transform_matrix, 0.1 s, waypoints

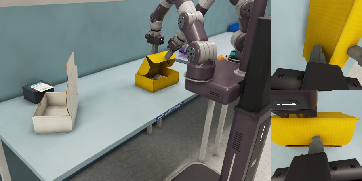R 405 -2 193, 54 3 -84, 18 -98 9, 0. L 491 24 187, 2 0 -100, -100 -4 -2, 0. Base. Camera -487 1075 601, 67 -62 -42, -67 -74 3
right matrix: 0.820 0.178 0.543 0.405 0.197 -0.980 0.025 -0.002 0.537 0.086 -0.839 0.193; gripper: 0.000
left matrix: 0.044 -0.999 0.016 0.491 -0.999 -0.044 -0.003 0.024 0.003 -0.016 -1.000 0.187; gripper: 0.000
base: 0.000 0.000 0.000

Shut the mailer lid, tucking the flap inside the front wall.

right matrix: 0.765 0.172 0.621 0.391 0.198 -0.980 0.028 0.010 0.613 0.102 -0.783 0.149
left matrix: 0.044 -0.999 0.018 0.468 -0.999 -0.044 -0.009 0.023 0.009 -0.017 -1.000 0.161
